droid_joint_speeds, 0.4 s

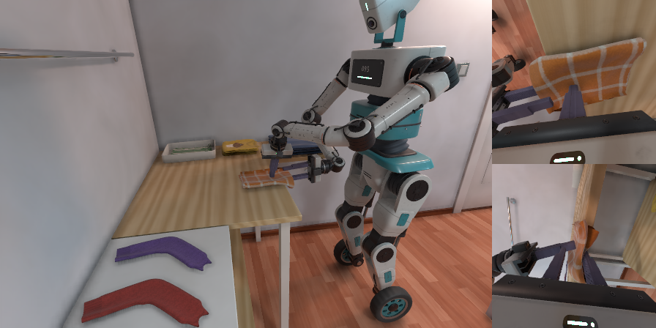R joints 39 15 -118 85 -48 -98 33, 455 -59 793, 100 1 -5, -5 0 -100, 42. L joints 57 8 -72 66 66 -68 -42, 520 -63 799, 6 -37 -93, 100 -5 9, 0. Torso joints 399. Base. Camera 788 983 1322, -13 -91 -40, -98 16 -6

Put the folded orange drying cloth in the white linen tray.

[-0.03, -0.03, 0.00, -0.08, -0.01, 0.02, 0.04, 0.72, 0.00, 0.00, 0.00, 0.00, 0.00, 0.00, 0.00, 1.00, 0.000, 0.000, 0.000, 0.000]
